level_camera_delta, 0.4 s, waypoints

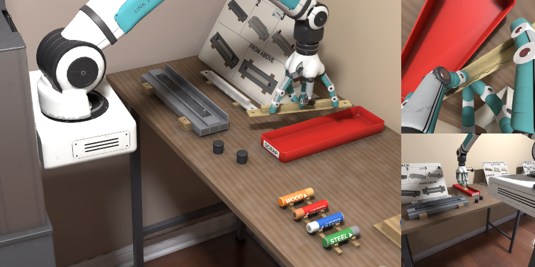R 290 854 1607, -1 100 0, -24 0 97, 8, tips 0 -12 146, 89 -29 146, 7 10 146, -7 10 146, -89 -29 145. Camera 1812, 1 51 86, 100 -2 0

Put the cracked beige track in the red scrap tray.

R570512470500468499502t500525482i500500500m492479486r508479486l500500500
